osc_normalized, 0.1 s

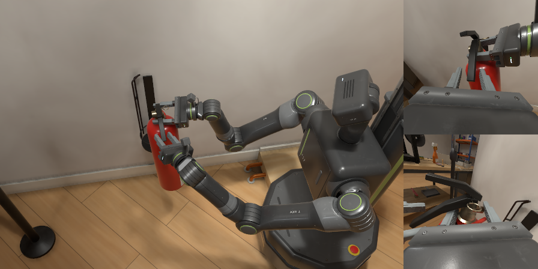R 700 -228 739, 98 -12 -12, -9 -96 27, 58. L 679 -129 719, 42 -90 -13, -88 -37 -30, 42. Camera 646 694 1697, -8 -64 -76, -99 11 1

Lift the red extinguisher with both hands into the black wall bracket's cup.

[0.000, 0.000, 0.000, 0.000, 0.000, 0.000, 0.12, 0.000, 0.000, 0.000, 0.000, 0.000, 0.000, 0.97]
